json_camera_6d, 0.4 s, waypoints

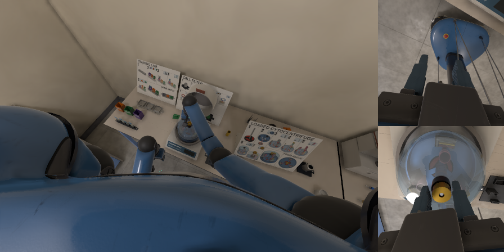R 2 -19 857, 0 47 88, 100 8 -4, 38. L -176 184 733, 0 47 88, 99 13 -7, 44. Base. Camera 954, 0 -47 -88
{"right": {"position": [0.002, -0.019, 0.857], "rotation": [0.094, -0.877, 0.471, 0.996, 0.083, -0.044], "gripper": 0.038}, "left": {"position": [-0.176, 0.184, 0.733], "rotation": [0.145, -0.871, 0.469, 0.989, 0.128, -0.068], "gripper": 0.044}, "base": [0.000, 0.000, 0.000]}

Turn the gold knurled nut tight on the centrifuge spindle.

{"right": {"position": [0.003, -0.019, 0.857], "rotation": [-0.747, -0.585, 0.316, 0.665, -0.658, 0.353], "gripper": 0.038}, "left": {"position": [-0.176, 0.184, 0.733], "rotation": [0.145, -0.871, 0.469, 0.989, 0.128, -0.068], "gripper": 0.044}, "base": [0.000, 0.000, 0.001]}
